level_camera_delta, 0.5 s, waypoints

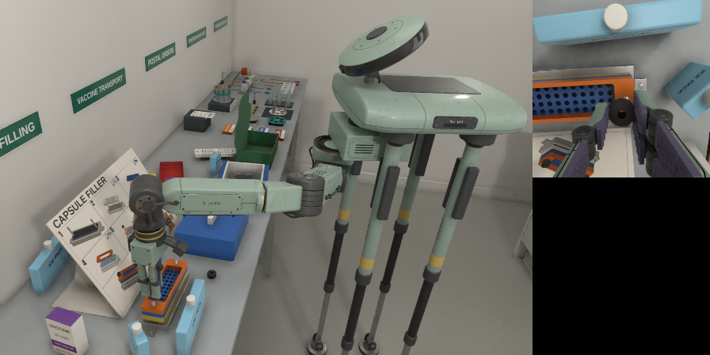R -218 696 717, 0 100 0, -23 0 -97, 24. Base. Camera 820, 3 48 88, 100 -6 0

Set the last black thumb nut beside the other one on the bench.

R570483562500617499491 B500500500
